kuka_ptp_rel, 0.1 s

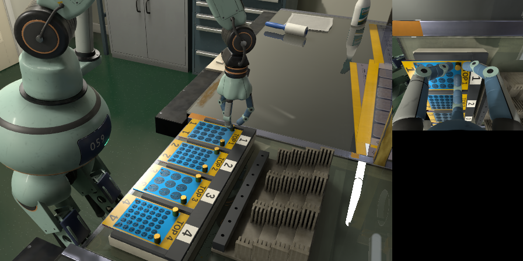R joints -25 34 114 -6 26 64, 390 199 846, 0 1 -100, 84 -55 0, 22, tips 0 -19 147, 17 10 147, -16 10 146. Torso joints 284. Base. Camera 613 -677 1428, -29 77 -57, 93 36 1

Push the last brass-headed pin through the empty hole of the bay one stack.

PTP_REL {A1 0.04, A2 -1.83, A3 -0.84, A4 0.47, A5 2.66, A6 -0.58}
GRIP(52.2)
